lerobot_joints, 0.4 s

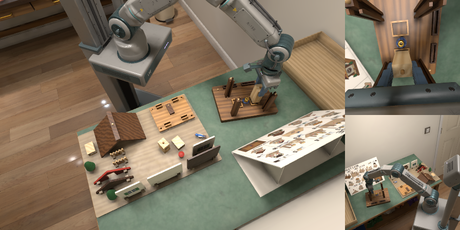R joints 2 46 -1 78 1 56 -35, 670 -24 113, 0 1 -100, -52 85 1, 37. Torso joints 555. Base. Camera 583 -628 841, -24 43 -87, 92 39 -6
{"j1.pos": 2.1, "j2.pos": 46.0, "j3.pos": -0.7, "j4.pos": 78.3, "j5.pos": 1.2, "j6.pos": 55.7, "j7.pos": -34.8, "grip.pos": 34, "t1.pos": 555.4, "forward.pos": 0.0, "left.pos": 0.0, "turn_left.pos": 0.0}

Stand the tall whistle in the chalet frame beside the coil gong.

{"j1.pos": 2.1, "j2.pos": 46.8, "j3.pos": -0.6, "j4.pos": 78.6, "j5.pos": 1.2, "j6.pos": 54.6, "j7.pos": -34.8, "grip.pos": 25, "t1.pos": 555.4, "forward.pos": 0.0, "left.pos": 0.0, "turn_left.pos": 0.0}
